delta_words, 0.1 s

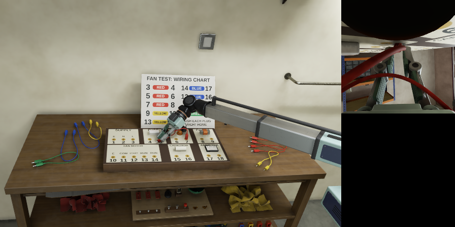R 29 815 1214, -60 59 -54, 67 0 -74, 14. Base. Camera 884, 4 49 87, 100 -9 0

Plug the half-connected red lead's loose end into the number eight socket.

R right 1 up 3 tipaway 0 close 14 B500500500
